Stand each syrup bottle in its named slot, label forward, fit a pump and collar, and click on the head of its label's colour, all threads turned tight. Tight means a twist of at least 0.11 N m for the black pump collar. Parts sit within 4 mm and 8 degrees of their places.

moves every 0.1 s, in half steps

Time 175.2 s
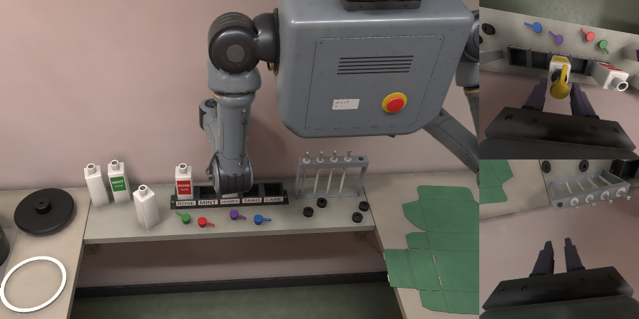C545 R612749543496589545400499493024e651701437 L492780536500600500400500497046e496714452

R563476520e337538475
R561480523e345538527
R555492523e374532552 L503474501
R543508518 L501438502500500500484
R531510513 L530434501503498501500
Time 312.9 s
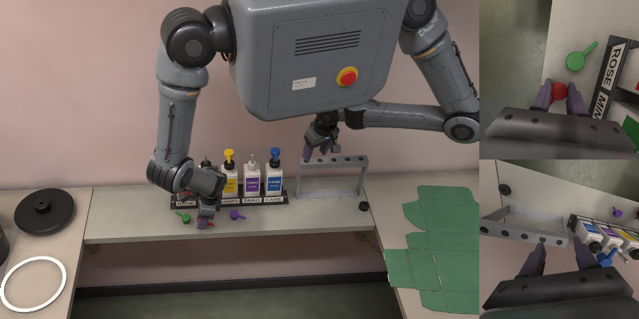C545 R564777532492599514412500452055e643695483 L468834507476597498493500600031e459712453

R588562481494484495500
R585564482494484495500
R585568482494484495500
R584568487494484495500
R582570487492484496500
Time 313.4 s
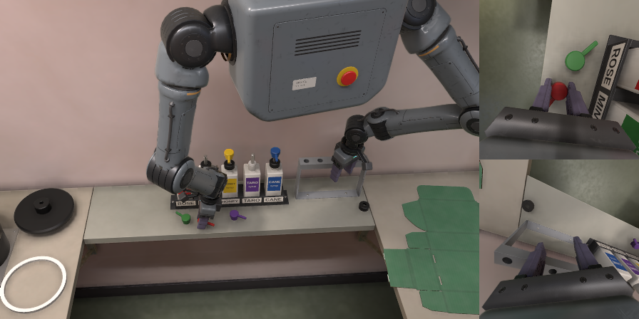C545 R588795527494600508421500439055e651688482 L468834507476597498493500600031e459712453

R581572490494486495500 L500488500
R577574491494486495500 L500470500e492494475
R574576490494484494500 L496450501500508500500
R572578495496484493500 L490432507500524500500
R560576496496486495500 L484420515500534500500
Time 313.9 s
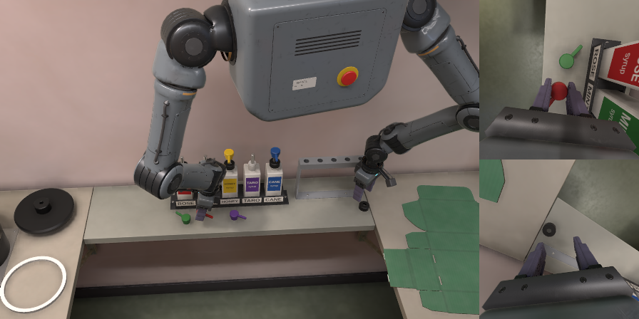C545 R609817525498600502431500428055e651690487 L466821509476597502505500600031e453709447

R541568498497488497500 L484416517500538500500
R525548505497492497500 L485416519500538500500
R506522519 L483418520500538500500
R499504523 L482420522500538500500
L482420524500538500500
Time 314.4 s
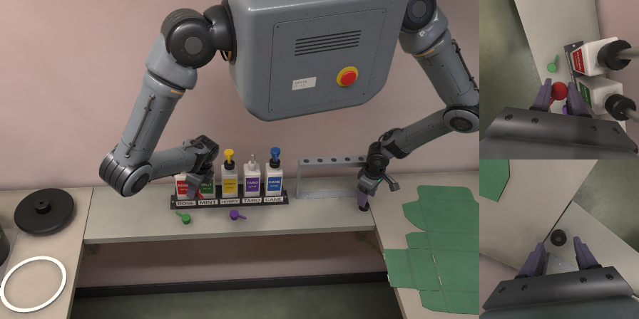C545 R613825529500600500434500425055e646695492 L462798514478597510540499592031e435701441

L482420524500538500500
L481422527498538501500e484480476
R500500500 L480422531500538500500e504490472
L481424535500536500500e523502472
L478432543500536500500e547518481
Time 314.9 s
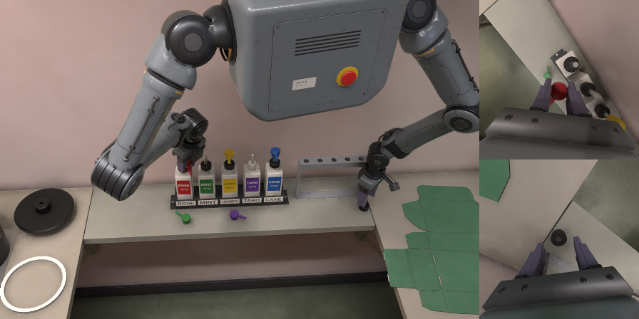C545 R613825528500600500434500425055e646695492 L457776523483597517570500572031e433697435

L477442553500538500500e573538498
L479472555500536500500e555538521
L484514551501532502500e504518541
L488528537501524502500e476502539
L495516516e483498520
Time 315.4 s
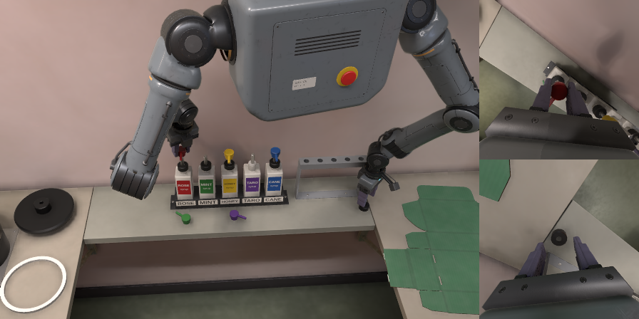C545 R613825529500600500434500425055e646695492 L452774535488597521587500549031e440703440

Le495500506
hold
hold
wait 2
R503500501 L504502501
hold
